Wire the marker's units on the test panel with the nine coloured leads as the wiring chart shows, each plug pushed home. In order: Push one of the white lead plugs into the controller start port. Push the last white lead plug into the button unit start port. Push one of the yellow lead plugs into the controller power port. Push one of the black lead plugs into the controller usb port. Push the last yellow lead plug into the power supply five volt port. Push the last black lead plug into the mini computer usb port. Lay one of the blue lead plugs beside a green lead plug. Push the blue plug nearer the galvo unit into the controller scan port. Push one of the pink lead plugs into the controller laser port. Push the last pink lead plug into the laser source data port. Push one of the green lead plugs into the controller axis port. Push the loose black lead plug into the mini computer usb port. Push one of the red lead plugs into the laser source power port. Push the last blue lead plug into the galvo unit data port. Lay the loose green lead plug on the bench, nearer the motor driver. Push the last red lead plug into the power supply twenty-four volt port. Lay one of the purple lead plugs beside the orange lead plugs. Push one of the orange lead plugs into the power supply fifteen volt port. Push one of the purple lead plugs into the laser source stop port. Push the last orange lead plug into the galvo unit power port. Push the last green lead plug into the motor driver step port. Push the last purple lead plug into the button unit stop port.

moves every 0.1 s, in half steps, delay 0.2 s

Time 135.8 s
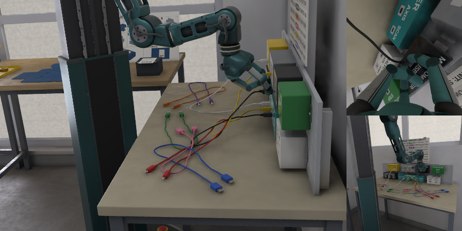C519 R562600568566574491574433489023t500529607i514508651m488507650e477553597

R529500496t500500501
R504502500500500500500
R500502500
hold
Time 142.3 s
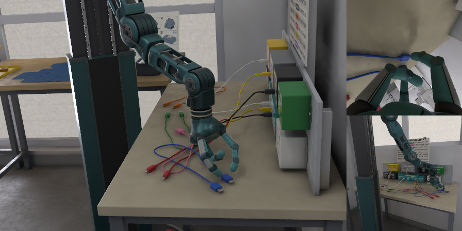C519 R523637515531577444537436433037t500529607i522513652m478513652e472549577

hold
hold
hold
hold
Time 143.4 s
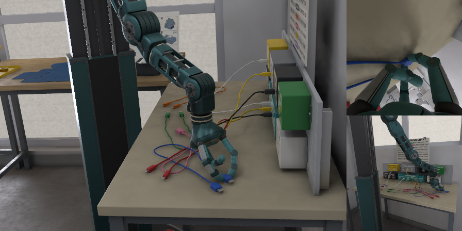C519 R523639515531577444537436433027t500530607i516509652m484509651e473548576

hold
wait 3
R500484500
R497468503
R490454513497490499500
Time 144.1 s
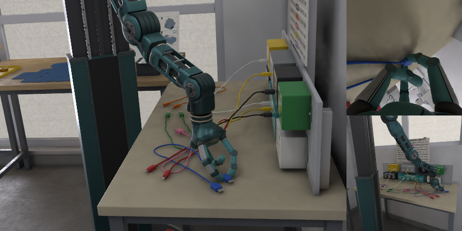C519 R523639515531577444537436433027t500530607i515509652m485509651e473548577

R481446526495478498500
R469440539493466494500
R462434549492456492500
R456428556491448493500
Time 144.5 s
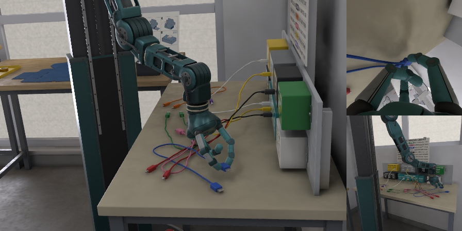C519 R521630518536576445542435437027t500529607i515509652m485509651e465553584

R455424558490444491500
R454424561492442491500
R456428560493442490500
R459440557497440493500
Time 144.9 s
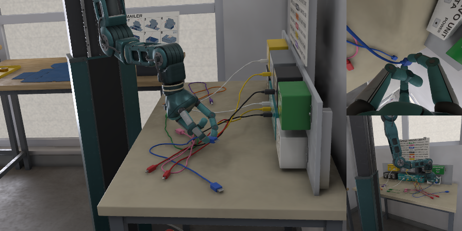C519 R512613531560570460558428462027t500530607i515509652m485509651e448559602

R464456552499438498500
R468476546499438503500
R470492543499438507500
R472504542500438511500
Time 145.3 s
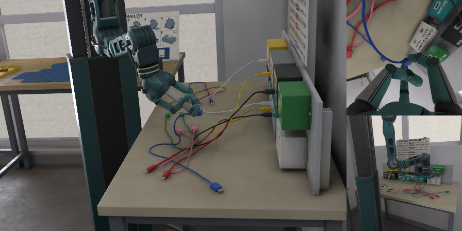C519 R504601543574567489566425490027t500529607i515509652m485509651e444560606

R474508541499438513500
R476510541497438512500
R477510542495438513500
R477510542495438513500
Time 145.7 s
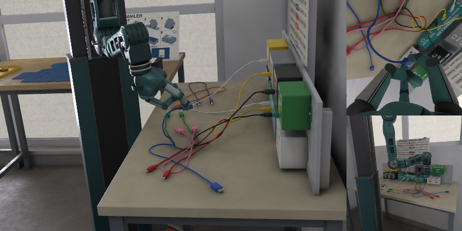C519 R497602553566572520569431522027t500529607i515509652m485509651e445560604

R478508544494440511500
R479508544491440510500
R480510545491438508500
R481510547490438507500
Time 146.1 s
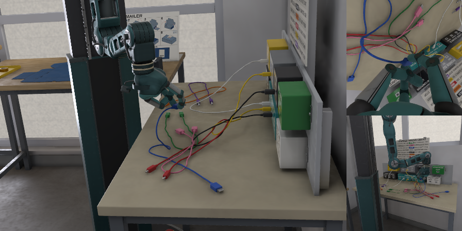C519 R492604563546578542557438553027t500530607i515509652m485509651e445560605

R479510548490440507500
R480512554487440505500
R480518565488440503500
R480530587488442503500
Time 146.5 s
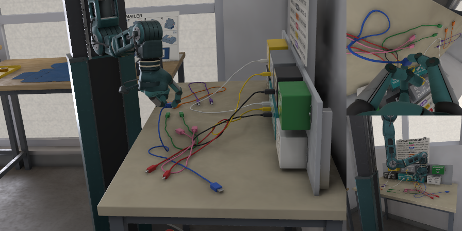C519 R487607573520584551530446578027t500529607i515509652m485509651e441560611

R480542602489448500500
R480548611491454499500
R481552613495462498500
R480558611504480498500
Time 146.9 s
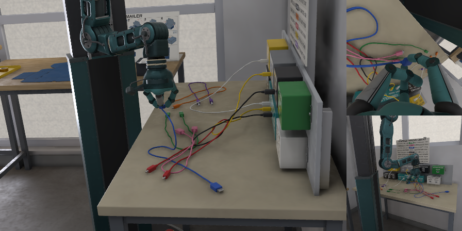C519 R482614591498588547496453588027t500530607i515509652m485509651e426557619

R480562606513500501500
R480562596526524500500
R481560582532540499500
R486558558529538501500
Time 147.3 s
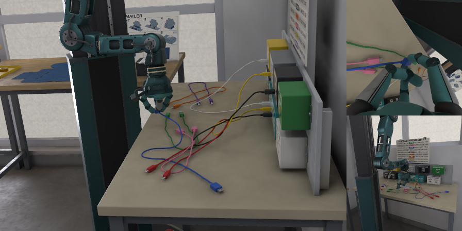C519 R477624612491588547485452586027t500529607i515509652m485509651e416555614

R493552535520526500500
R500538515
R502522504
R502510499
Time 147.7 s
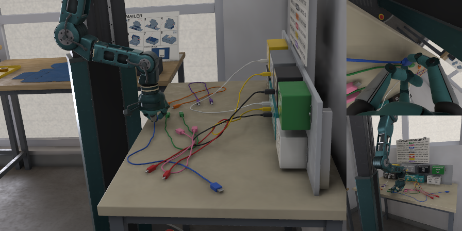C519 R474637625504577564504436577027t500530607i515509652m485509651e414554614

hold
hold
hold
hold
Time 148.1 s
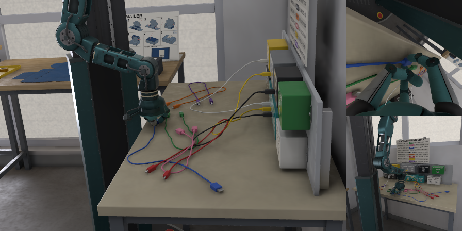C519 R474639626504576564505436576027t500529607i515509652m485509651e415554614

Ri510506500m490506500
Ri509505498m491505498
Ri509505498m491505498
Ri506503500m494503500
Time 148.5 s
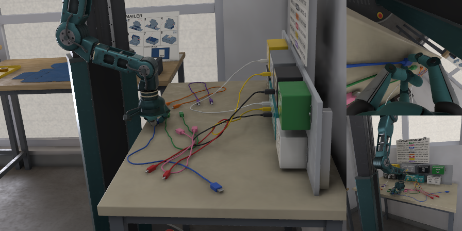C519 R474639625504577564505436576034t500529607i520512651m480512650e415555614

Ri501500502m499500503
Ri498499503m502499503
hold
hold
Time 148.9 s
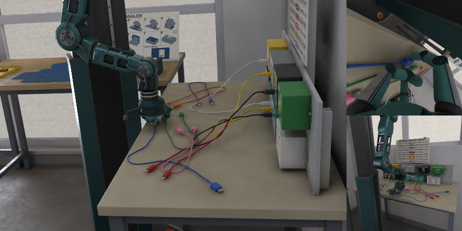C519 R474639626504577564505436577041t500530607i524514652m476514652e414555614

hold
hold
hold
R506476498
R513450490
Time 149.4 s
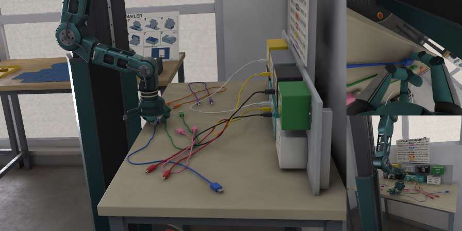C519 R474639625504577564505436577038t500529607i523513653m478513652e414555614

R539436470500502500500
R562438447500506500500
R568452419500516500500
R552472402501530502500
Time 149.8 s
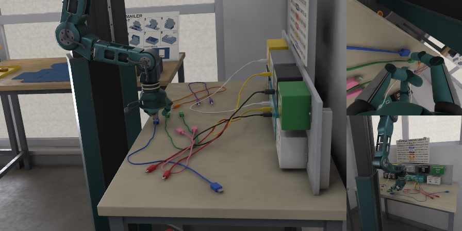C519 R480629621506577564506436577038t500530607i523513653m478513652e419556616

R525486396501546502500
R499492396500556500500
R481494404500560500500
R473496411498562501500
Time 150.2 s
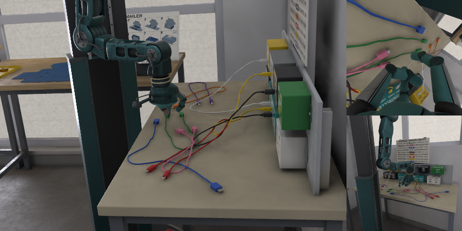C519 R490623601521576561525436572038t500529607i523513653m478513652e430558619

R471498417498564501500
R471500417498562501500
R470500419499562503500
R469500422501562502500
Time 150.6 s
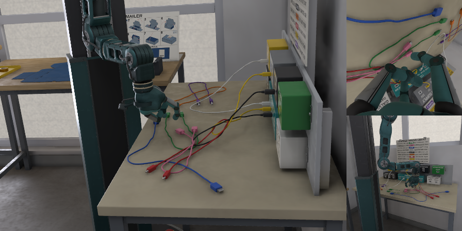C519 R486622584543576548551435557038t500529607i523513653m478513652e435558622

R470500424500562500500
R471500426498562501500
R471500426499562503500
R472498425501560502500
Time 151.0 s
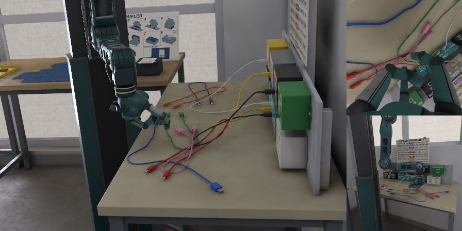C519 R479622564561576521572435525038t500530607i523513653m478513652e440559620

R474498424500560500500
R473498427500562500500
R475498426498562501500
R475498426498562501500
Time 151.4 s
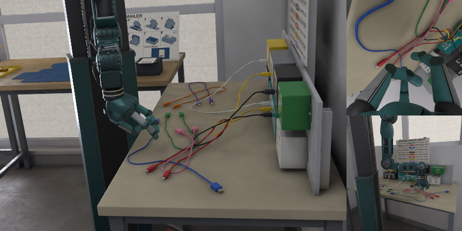C519 R474622548564576493576435491038t500529607i523513653m478513652e443559615

R477498425500562500500
R477498425500562500500
R479500424500562500500
R480500422500560500500
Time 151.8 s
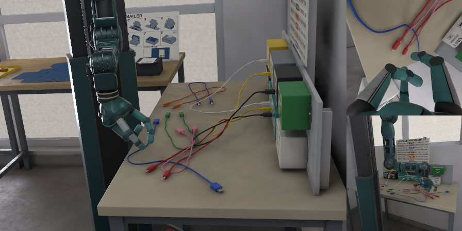C519 R469621531555576465564435459038t500530607i523513653m478513652e443560608

R480498422500560500500
R480496422500562500500
R482498421500562500500
R482498423500560500500
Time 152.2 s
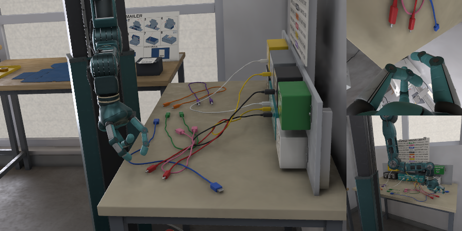C519 R464621514534576445540435435038t500529607i523513653m478513652e444559598

R484498437500548500500
R490498456500534500500
R495500478500518500500
hold
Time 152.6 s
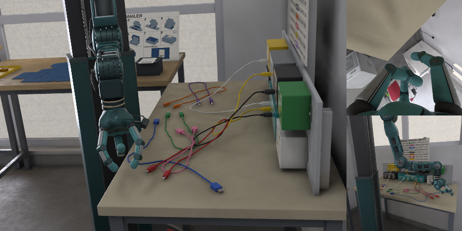C519 R460621499511576436512435425038t500530607i523513653m478513652e447557587

hold
hold
B500500501
B501500509
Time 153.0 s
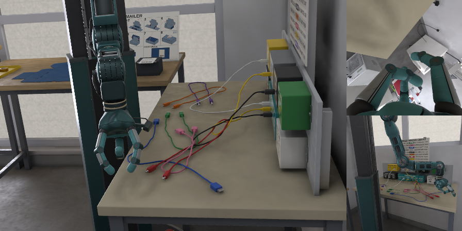C519 R459621497507576436509435424038t500529607i523513653m478513652e447557586

B504500523
R502500499 B507500540
R504500498 B510500555
B511501565
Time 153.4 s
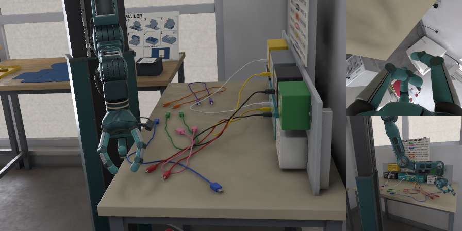C519 R465621498510576436512435425038t500529607i523513653m478513652e450557585

R504500500 B512501571
B512501570
B511501566
B510501558
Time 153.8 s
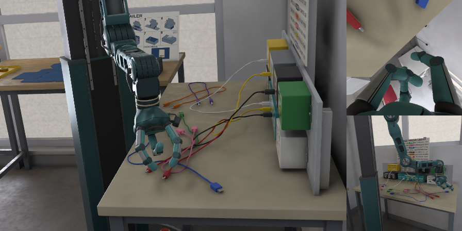C519 R492621501522576439526435428038t500530607i523513653m478513652e460557584

B508500546
R497500499 B505500530
B502500514
R495498498
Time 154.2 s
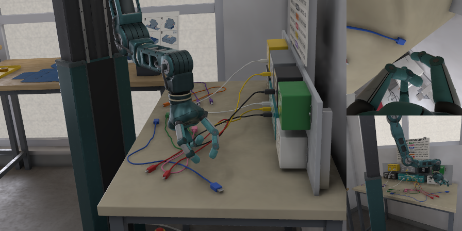C519 R513621508531576443537435433038t500529607i523513653m478513652e467557585

R496498500
hold
hold
hold
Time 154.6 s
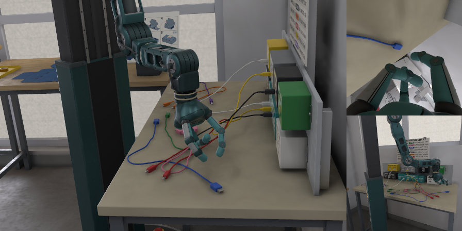C519 R513621508532576444538435434038t500530607i523513653m478513652e467557585

R502516495500502500500
R504536490500504500500
R506556484500506500500
R507568482501506502500
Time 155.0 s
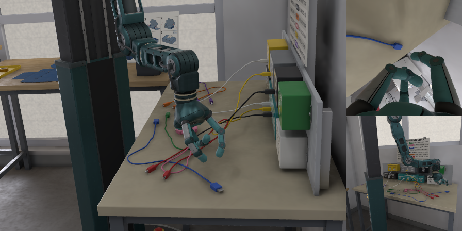C519 R514623508532576444537435433038t500529607i523513653m478513652e468556583

R506564489
R502548495
R500528500
R498514501
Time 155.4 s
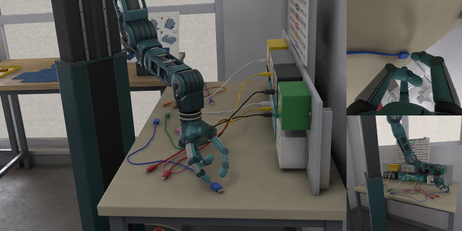C519 R515636505529577443536436432038t500530607i523513653m478513652e472553576

hold
R500502500
hold
hold
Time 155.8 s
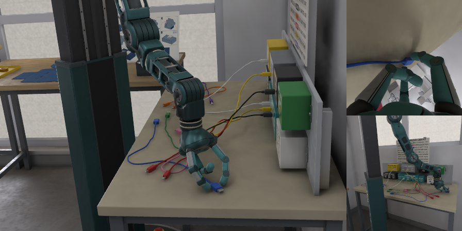C519 R515639505529577443536436432038t500529607i523513653m478513652e473553575

hold
hold
Ri491495500m509495501
Ri483490493m516491494
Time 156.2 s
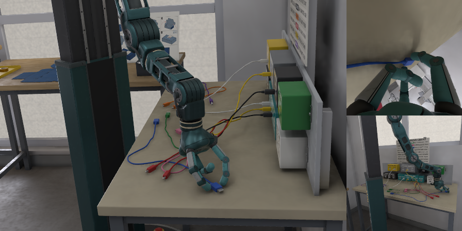C519 R515639505529577443536436432038t500529607i523513653m478513652e473553575

Ri482490492m517490493
Ri481489489m519489489
Ri481489489m519489489
hold
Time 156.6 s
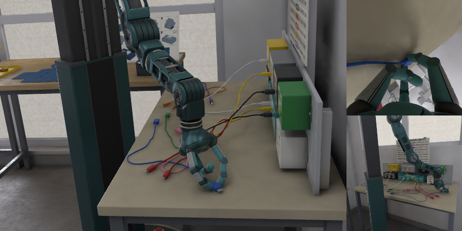C519 R515639505529577443536436432027t500530607i515509652m484509652e473553575

Rm518490489
hold
hold
hold
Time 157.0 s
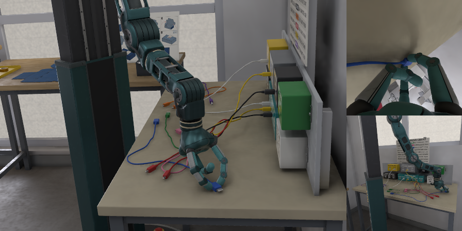C519 R515639505529577443536436432027t500529607i515509652m485509651e473553575

hold
hold
hold
hold
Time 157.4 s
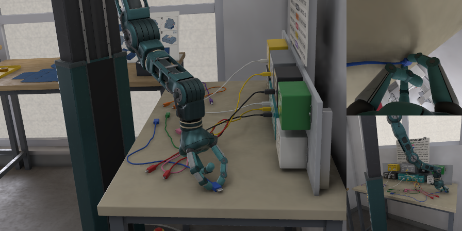C519 R515639505529577443536436432027t500530607i516509652m485509651e473553575

hold
hold
hold
hold
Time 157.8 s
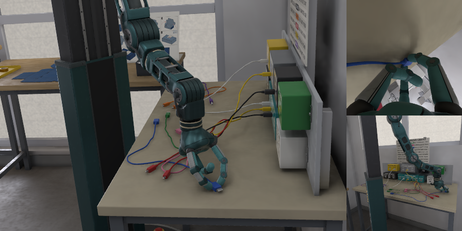C519 R515639505529577443536436432027t500529607i516509652m485509651e473553575

hold
hold
hold
hold
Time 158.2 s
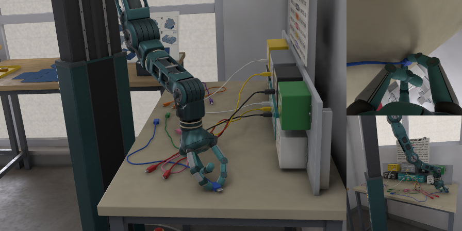C519 R515639505529577443536436432027t500529607i516509652m485509651e473553575

hold
hold
R501482502
R498462510500498500500
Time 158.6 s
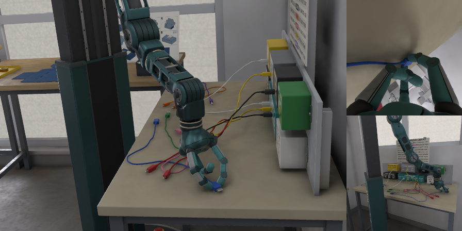C519 R515639505529577443536436432027t500530607i516509652m485508651e473553575

R492450543500486500500
R487448577500474500500
R484448605499464498500
R481446614499460498500
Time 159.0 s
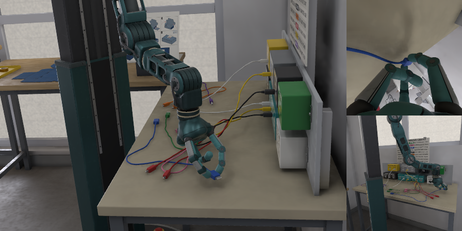C519 R514630513534577446542436435027t500529607i516509652m486508651e466557586

R481446619500458500500
R485448617500458500500
R494458620500458500500
R506468621500458500500
